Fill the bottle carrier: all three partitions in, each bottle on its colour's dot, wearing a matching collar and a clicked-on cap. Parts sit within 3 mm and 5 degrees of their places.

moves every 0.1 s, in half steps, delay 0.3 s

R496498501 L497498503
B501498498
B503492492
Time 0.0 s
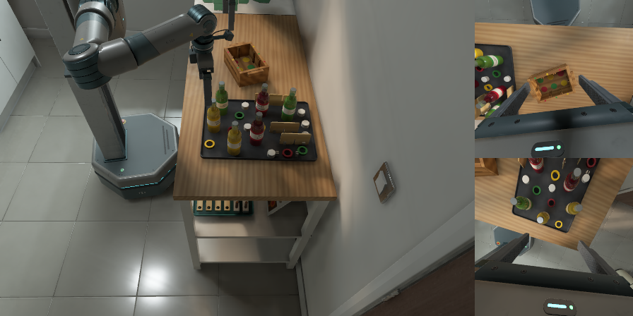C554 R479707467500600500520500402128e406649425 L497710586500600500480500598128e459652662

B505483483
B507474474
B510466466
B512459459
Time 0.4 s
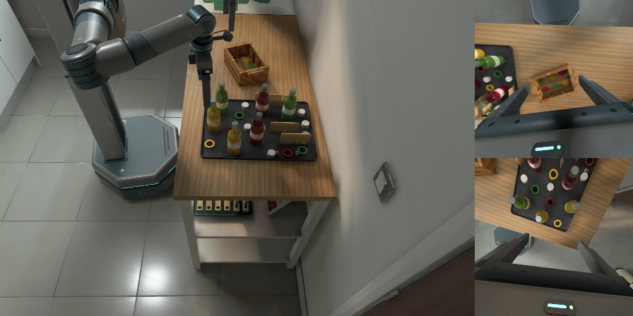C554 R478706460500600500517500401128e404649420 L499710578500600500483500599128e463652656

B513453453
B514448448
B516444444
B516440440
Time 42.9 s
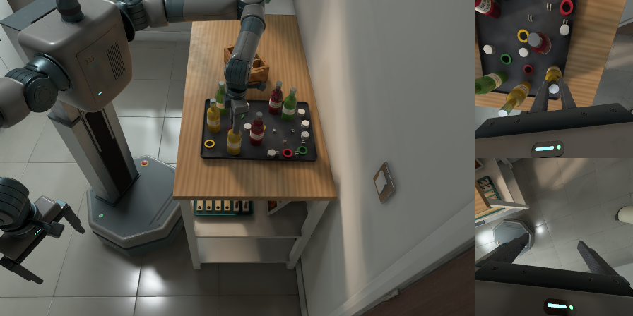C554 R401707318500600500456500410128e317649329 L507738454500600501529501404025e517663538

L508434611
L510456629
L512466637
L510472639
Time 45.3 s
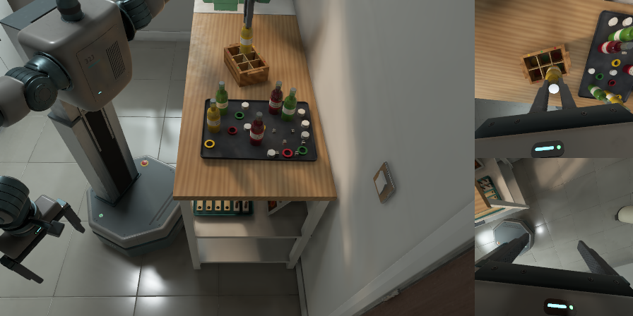C554 R401707318500600500456500410128e317649329 L519705583500600500529500404025e458671629

L506562585
L504566552
L502558526
L500534510
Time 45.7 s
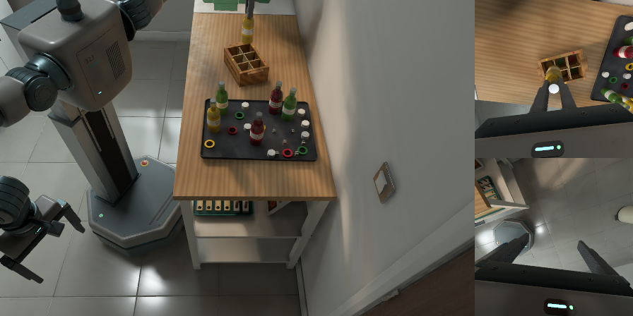C554 R401707318500600500456500410128e317649329 L520710600500600500529500404025e449676633

hold
L498500499
hold
hold
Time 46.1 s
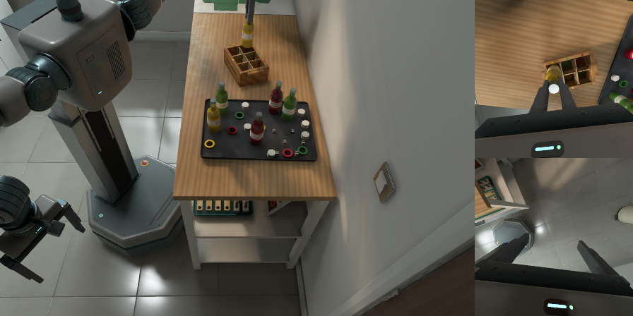C554 R401707318500600500456500410128e317649329 L521718603500600500529500404025e446677634

hold
hold
L497496497
hold
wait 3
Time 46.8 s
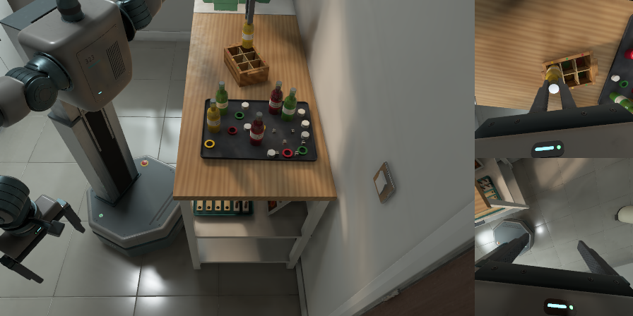C554 R401707318500600500456500410128e317649329 L521719603500600500529500404025e446677634

L496510499
L496526499
L494546501
L496558501
L496570501e488510503
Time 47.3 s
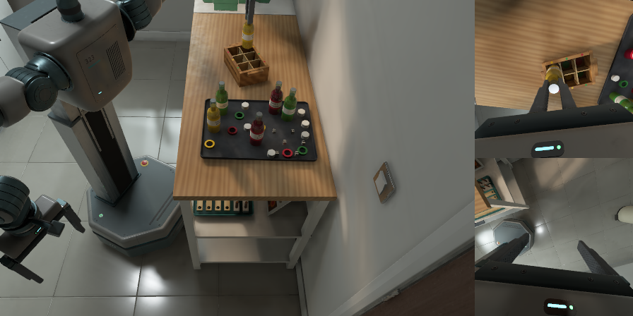C554 R401707318500600500456500410128e317649329 L521720602500600500529500404025e446677634

L498574500
L498564499
L498548499
L496526499
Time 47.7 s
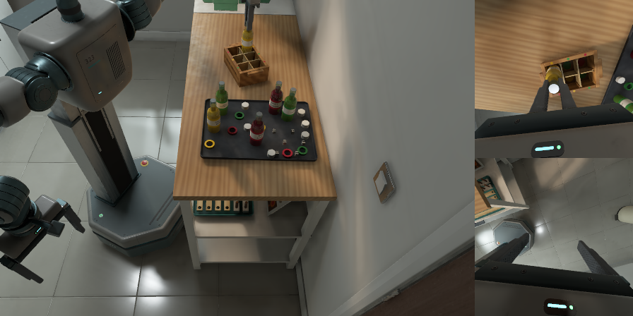C554 R401707318500600500456500410128e317649329 L521731603500600500529500404025e443678635

L496508501
hold
hold
hold
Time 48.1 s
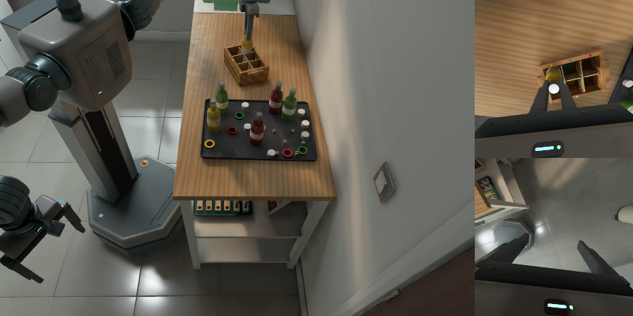C554 R401707318500600500456500410128e317649329 L521739602500600500529500404025e442678635

L498500500500500500512
hold
hold
L498500500
L498488500
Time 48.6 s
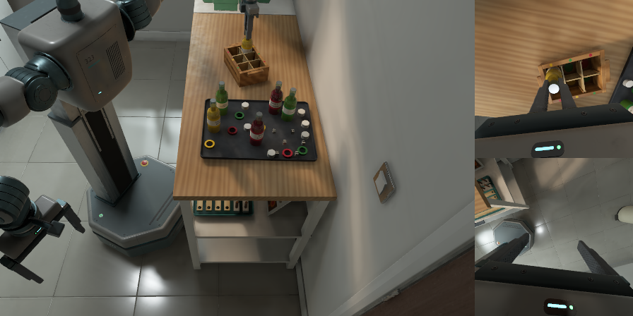C554 R401707318500600500456500410128e317649329 L521739602500600500529500404037e442678635

L498468500
L498440499
L497412495
L491398480500500500506
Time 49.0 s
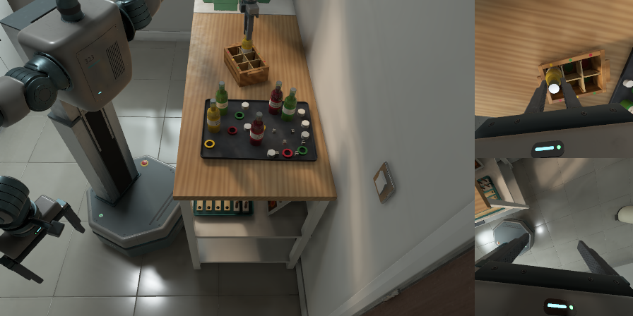C554 R401707318500600500456500410128e317649329 L521736602500600500529500404037e442678635

L483396453e534492488
L476414424
L468444399
L464474383
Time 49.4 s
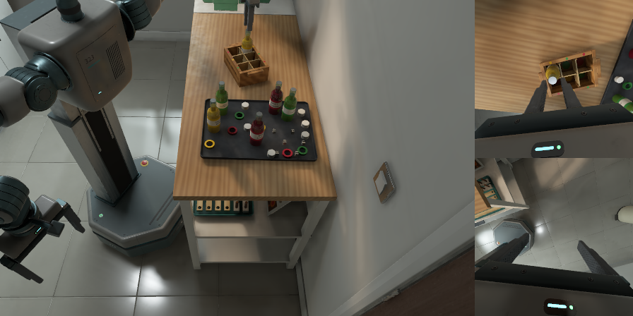C554 R401707318500600500456500410128e317649329 L519720598501600500529500404043e445677635

L460496376
L459506372
L457510372
L459510370
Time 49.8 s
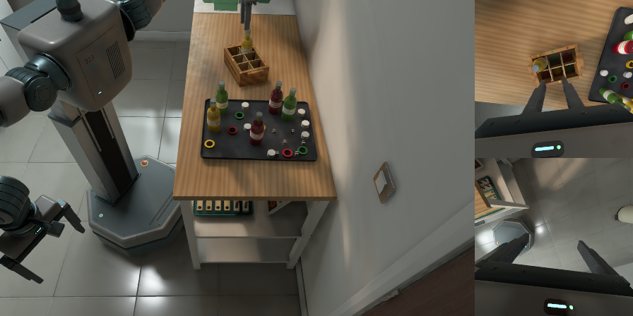C554 R401707318500600500456500410128e317649329 L514716579501600501529501404043e452675632

L457510370
L459510370
L459510372
L459512370e587464440
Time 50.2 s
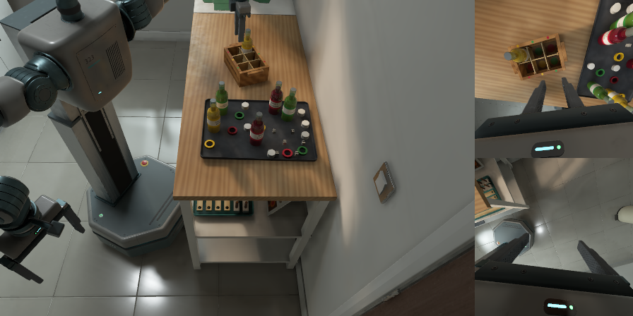C554 R401707318500600500456500410128e317649329 L507717557501600501529501404043e461671627

L459512372
L457510372
L457510372
L461518378
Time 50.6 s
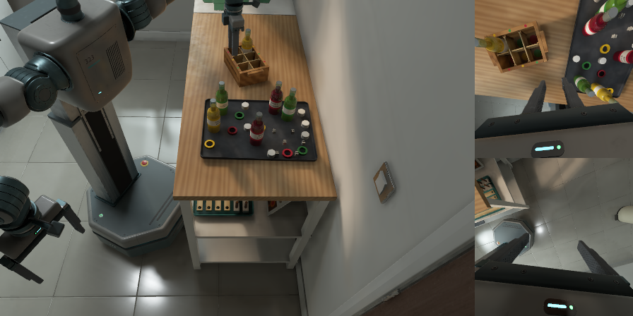C554 R401707318500600500456500410128e317649329 L501719536501600501529501404043e476665618

L464530389e583476406
L471536410
L476534434
L484526459
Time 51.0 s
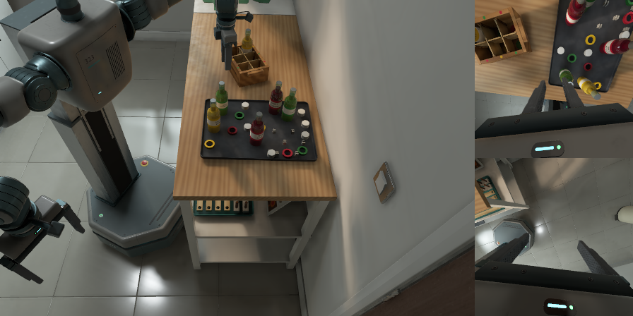C554 R401707318500600500456500410128e317649329 L495722518501600501529501404043e492660602

hold
hold
hold
hold
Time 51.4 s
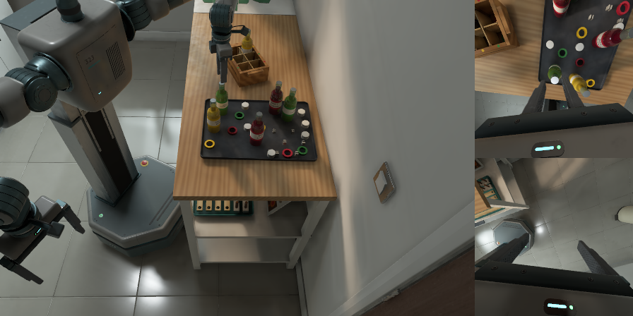C554 R401707318500600500456500410128e317649329 L492727509500600501529501404043e498659593

hold
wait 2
L501500504
hold
hold
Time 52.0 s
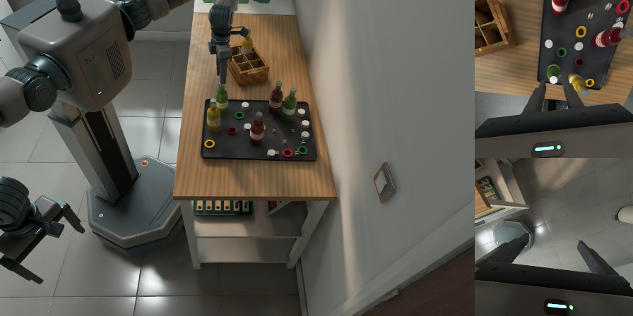C554 R401707318500600500456500410128e317649329 L492727509500600500529500404043e498659593

hold
L499516502
L499534502
L499556502
L499564502
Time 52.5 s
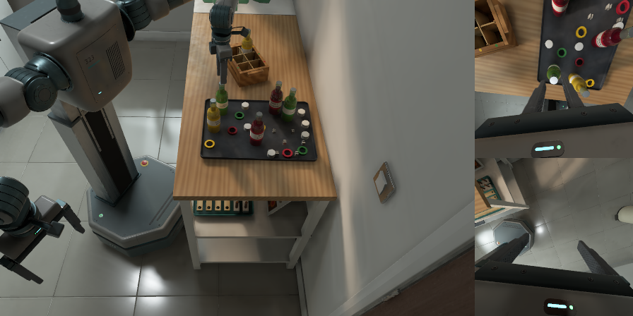C554 R401707318500600500456500410128e317649329 L493728509500600500529500404043e498660593

L499560502
L497546503
L497528503
hold
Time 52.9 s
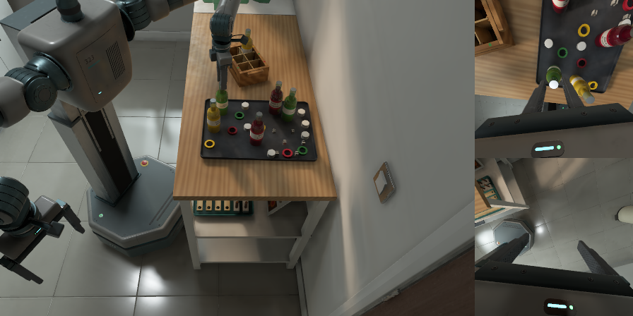C554 R401707318500600500456500410128e317649329 L493737509500600500529500404043e499665593

hold
L499500502498500500460
L500500502498500500460
L500498502500500500466
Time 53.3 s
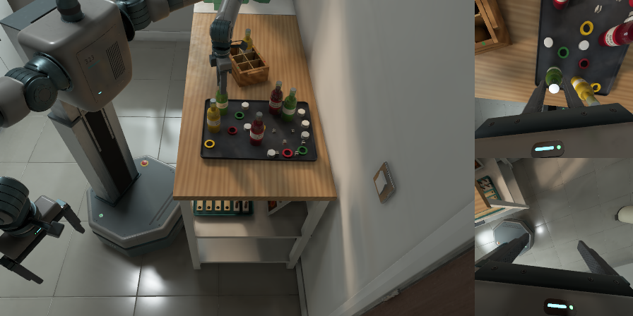C554 R401707318500600500456500410128e317649329 L492741509500600500529500404043e499666593

hold
L499496502
L499478502e500484500
L501454506e496474507
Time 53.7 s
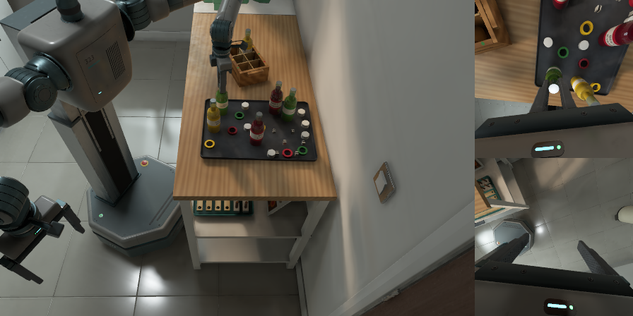C554 R401707318500600500456500410128e317649329 L493741509500600500529500404024e499667593

L507426521e481464525
L516408543
L529412571
L539426596
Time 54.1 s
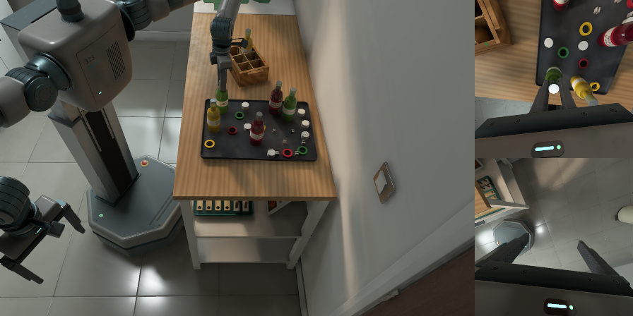C554 R401707318500600500456500410128e317649329 L493736510500600500529500404024e498663594

L545442613
L549450620
L549452620
L549452620
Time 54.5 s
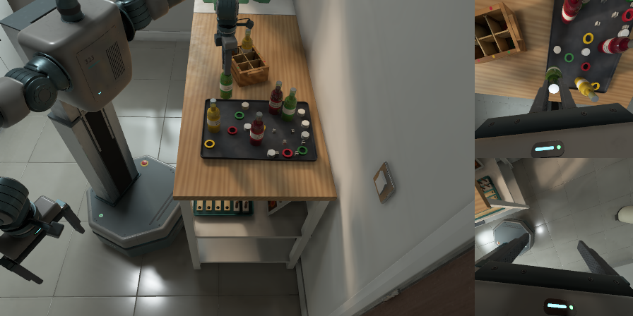C554 R401707318500600500456500410128e317649329 L499723523500600500529500404024e487662607

L549452620
L549452620
L549452620
L549452622
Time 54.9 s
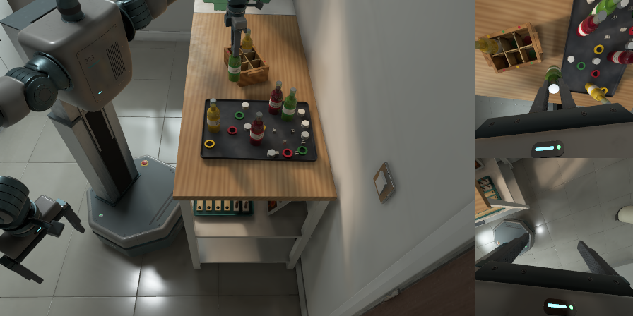C554 R401707318500600500456500410128e317649329 L508715543500600500529500404024e474666619

L551452621
L551458621
L549478620
L548506616
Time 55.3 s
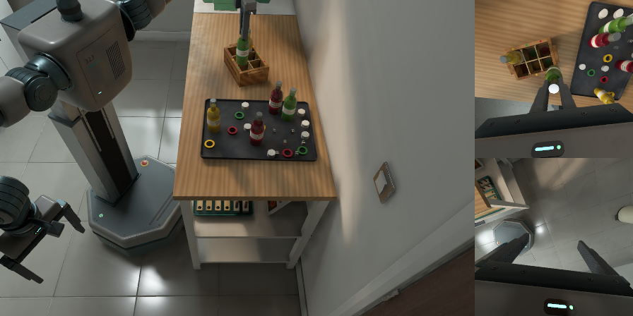C554 R401707318500600500456500410128e317649329 L517707566500600500529500404024e465669625

L540540598
L530564575
L517568547
Re500496500 L508558525e487516507
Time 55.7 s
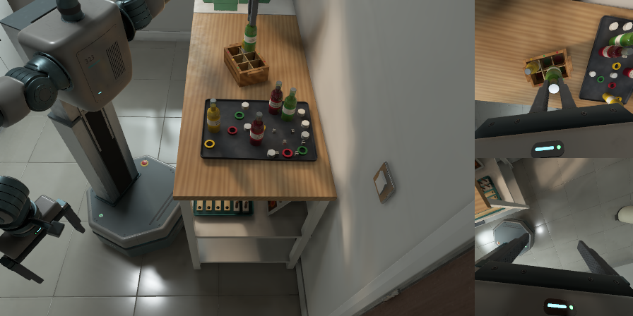C554 R401707318500600500456500410128e317649329 L524707582500600499529500404024e460671628

L502534508
hold
hold
hold
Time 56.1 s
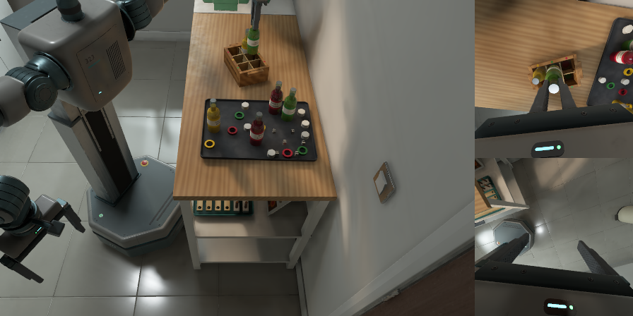C554 R401707318500600500456500410128e317649329 L527718588500600500529500404024e456673630

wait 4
L498494499
hold
hold
L496510499
L496528499
L496548499
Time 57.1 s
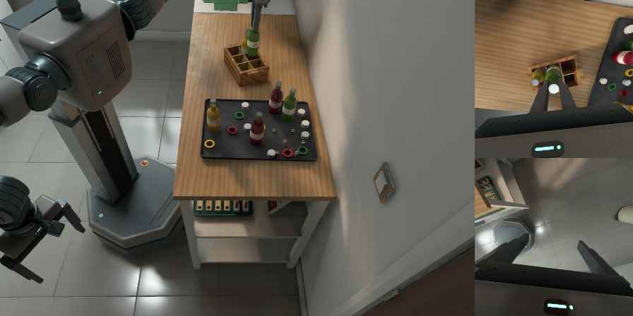C554 R401707318500600500456500410128e317649329 L527719588500600500529500404024e457673630

L496560499
L496570499
L496574501
L496564501
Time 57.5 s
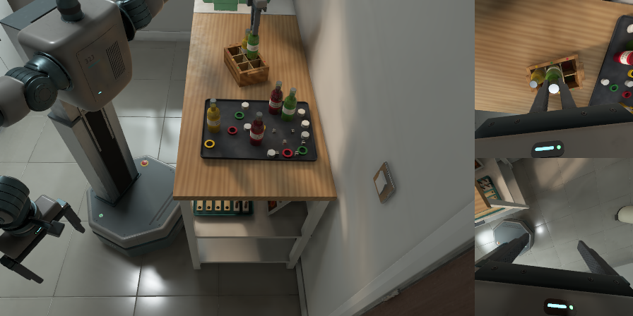C554 R401707318500600500456500410128e317649329 L527726588500600500529500404024e455674631

L496546501
L496524501
hold
hold
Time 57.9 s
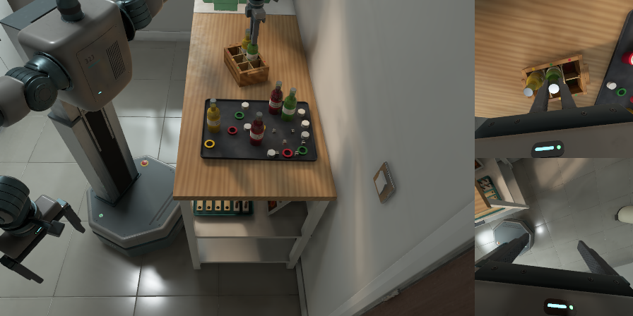C554 R401707318500600500456500410128e317649329 L527738588500600500529500404024e454675631

hold
L498500500498500500512
hold
L498500500
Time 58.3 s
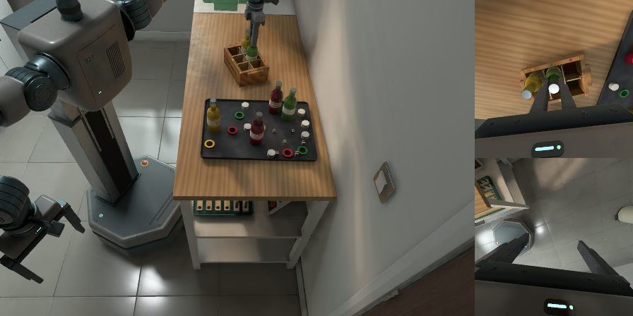C554 R401707318500600500456500410128e317649329 L527739588500600500529500404024e454675631

hold
L498486500
L498466500
L500436498
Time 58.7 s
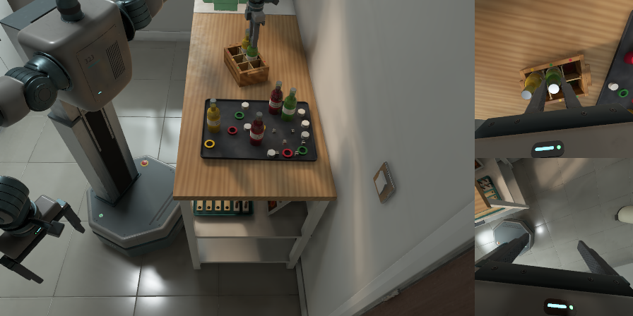C554 R401707318500600500456500410128e317649329 L527739588500600499529499404036e453675631

L501408494
L506394474500500500506
L516394447
L527418415
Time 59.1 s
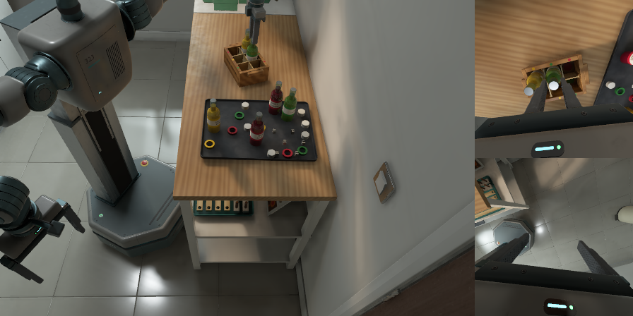C554 R401707318500600500456500410128e317649329 L527728587500600499529499404036e454674631

L536452391
L539482378
L539500371e590462436
L541508371e592466429
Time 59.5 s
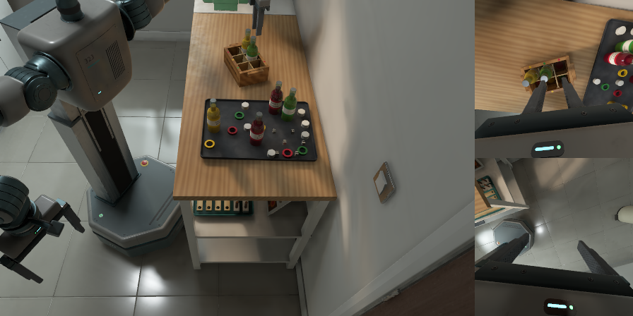C554 R401707318500600500456500410128e317649329 L532716573500600500529500404042e465670625

L541510371e591468423
L541512371e586472420
L541512369
L543512371
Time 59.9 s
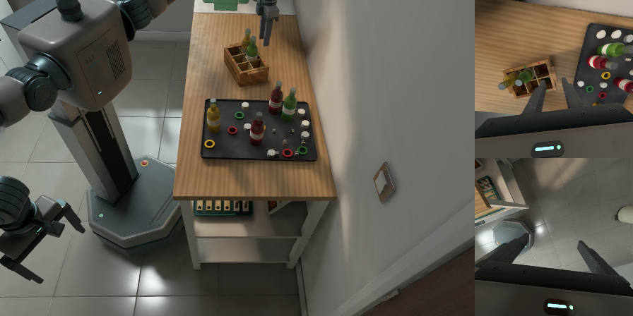C554 R401707318500600500456500410128e317649329 L538717554500600500529500404042e480664614

L543510369
L540518375
L535530387
L528538409
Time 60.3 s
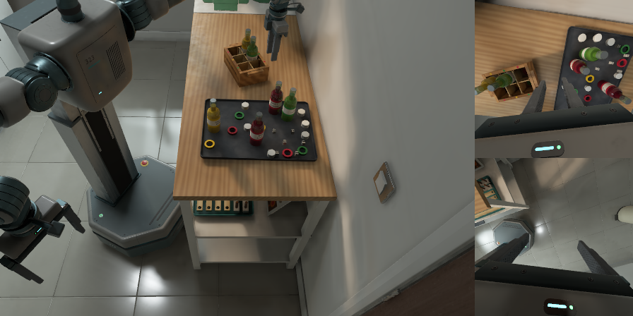C554 R401707318500600500456500410128e317649329 L547720529499600500529500404042e494660599

L521538433
L513528458
L506514480
hold
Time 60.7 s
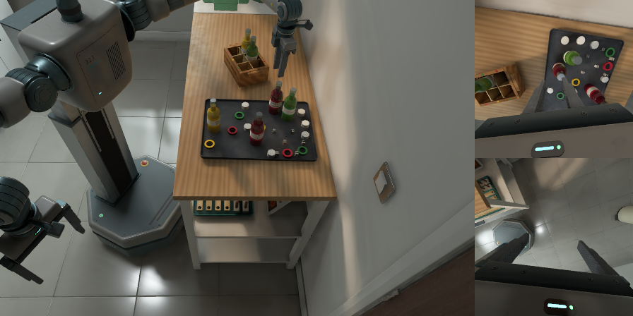C554 R401707318500600500456500410128e317649329 L551725515499600500529500404042e503660586

hold
hold
L499516502
L499536502
L499556502
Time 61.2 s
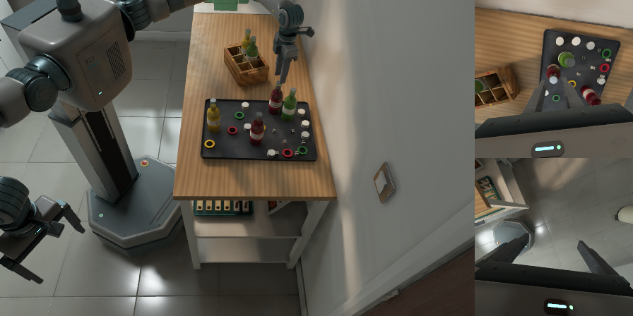C554 R401707318500600500456500410128e317649329 L552727512500600500529500404042e504661583

L499564502
L499560502e505520495
L499548502e503510495
L499528502e503504495
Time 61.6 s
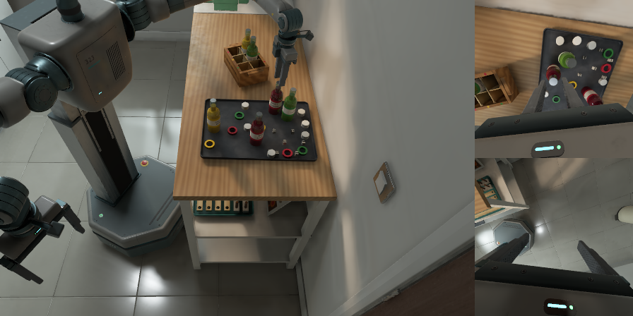C554 R401707318500600500456500410128e317649329 L552733512500600500529500404042e505664583

Le503504495
hold
L499500502500500500460
L499498502500500500460
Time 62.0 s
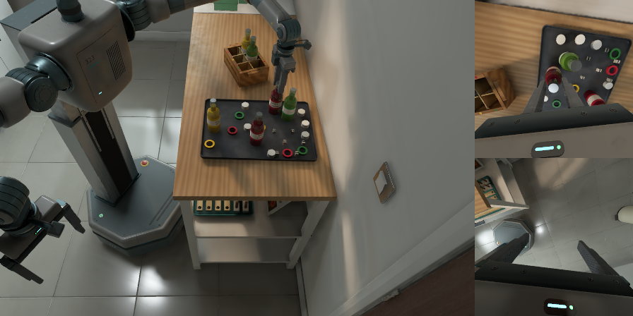C554 R401707318500600500456500410128e317649329 L552741512500600500529500404042e505665583

L499498502500500500476
L498498500
L498494500
L499476502
